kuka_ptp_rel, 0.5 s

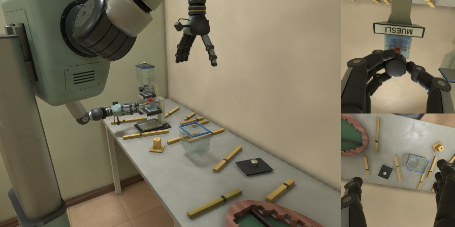R joints 143 33 -124 118 -69 37 79, 453 -173 1301, 0 0 -100, 0 100 0, 126, tips 0 -75 145, 23 74 147, 0 74 147, -23 74 147. L joints 24 53 -93 59 69 13 -5, 568 421 948, 95 -30 2, 30 96 -1, 33, tips 0 22 144, 23 -13 144, 0 -28 147, -23 -17 146. Torso joints 909. Base. Camera -201 -725 1441, 63 68 -38, 72 -69 -4

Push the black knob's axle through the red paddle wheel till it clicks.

L: PTP_REL {A1 1.00, A2 -0.92, A3 0.50, A4 -1.03, A5 -1.42, A6 0.17, A7 0.08}
L: GRIP(18.2)
